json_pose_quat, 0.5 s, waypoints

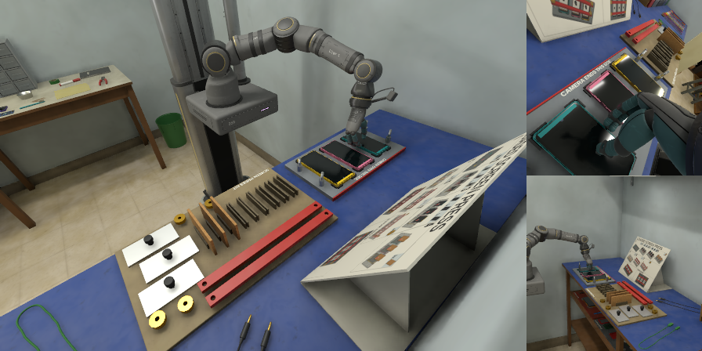R 552 216 816, 11 32 -94, 4 -95 -32, 23, tips 10 9 105, 20 45 105, 6 45 105. Base. Camera 945 -419 1288, -64 41 -64, 60 80 -9
{"arm": {"position": [0.552, 0.216, 0.816], "rotation": [0.164, -0.985, -0.012, -0.057], "gripper": 0.023, "thumb": [0.010, 0.009, 0.105], "index": [0.020, 0.045, 0.105], "middle": [0.006, 0.045, 0.105]}, "base": [0.000, 0.000, 0.000]}

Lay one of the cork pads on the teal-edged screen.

{"arm": {"position": [0.551, 0.176, 0.884], "rotation": [0.146, -0.988, -0.013, -0.053], "gripper": 0.014, "thumb": [0.013, 0.026, 0.104], "index": [0.020, 0.053, 0.105], "middle": [0.005, 0.053, 0.105]}}
